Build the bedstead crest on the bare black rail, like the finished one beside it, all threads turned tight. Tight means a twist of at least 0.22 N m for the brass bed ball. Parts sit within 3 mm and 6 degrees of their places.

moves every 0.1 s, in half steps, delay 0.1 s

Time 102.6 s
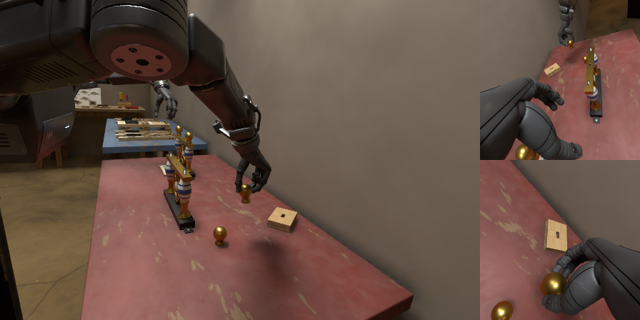C516 R509558392480597489581523555029t512515605i519556604m504556601r491534555l482533550e476484317 L428527491486595474413500549058t512496604i520426605m505426605r492466556l482467550e343496506

R387438546e489450520
R387438544501498506500e488452524
R389438545499498506500
R389438545499500506500
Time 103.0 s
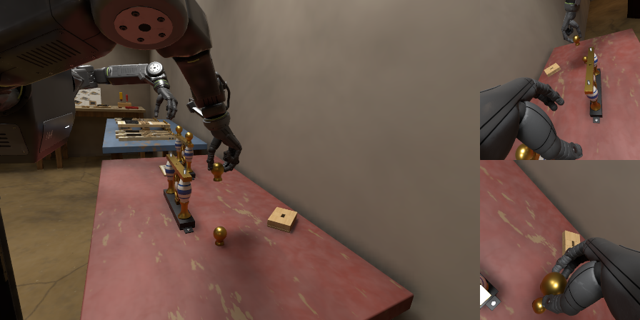C516 R490547401477597489580525555029t512515605i519556604m504556601r491534555l482533550e473475320 L428527491486595474413500549058t512496604i520426605m505426605r492466556l482467550e343496506

R392442543501500506500
R405464537501500506500
R424488530
R452512518
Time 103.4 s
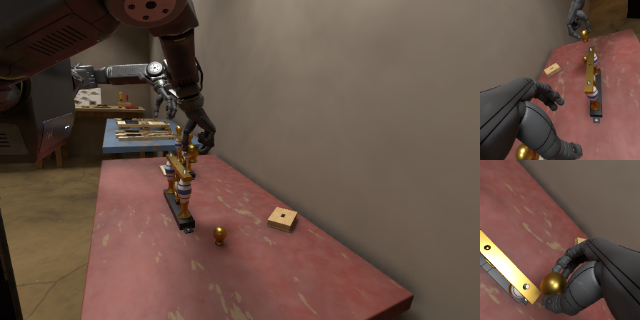C516 R473539408474596489579527555029t512515605i519556604m504556601r491534555l482533550e471468326 L428527491486595474413500549058t512496604i520426605m505426605r492466556l482467550e343496506

R476524508e504506523
R490522500e502502512
Re501502506
hold
